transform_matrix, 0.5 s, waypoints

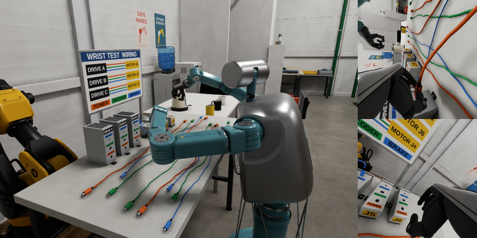R 646 -312 197, 17 3 -99, 91 -38 14, 15, tips 17 25 106, 17 68 108, 6 43 74. L 654 64 83, 65 7 -76, -10 100 1, 5, tips 19 -32 107, 18 -60 108, 6 -45 63. Base. Camera 34 1042 530, 39 -87 -30, -92 -40 -2
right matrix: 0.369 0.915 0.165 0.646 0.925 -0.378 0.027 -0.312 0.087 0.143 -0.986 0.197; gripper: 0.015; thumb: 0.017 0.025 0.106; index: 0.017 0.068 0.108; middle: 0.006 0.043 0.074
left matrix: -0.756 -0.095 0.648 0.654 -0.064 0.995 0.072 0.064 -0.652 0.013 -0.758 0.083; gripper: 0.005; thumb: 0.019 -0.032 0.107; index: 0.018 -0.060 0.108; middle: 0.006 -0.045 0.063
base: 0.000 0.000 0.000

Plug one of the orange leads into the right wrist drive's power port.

right matrix: 0.369 0.915 0.165 0.647 0.925 -0.378 0.028 -0.312 0.088 0.143 -0.986 0.197; gripper: 0.016; middle: 0.006 0.043 0.075
left matrix: -0.760 -0.008 0.650 0.692 -0.006 1.000 0.006 0.047 -0.650 0.001 -0.760 0.067; gripper: 0.000; thumb: 0.020 -0.050 0.097; index: 0.022 -0.042 0.097
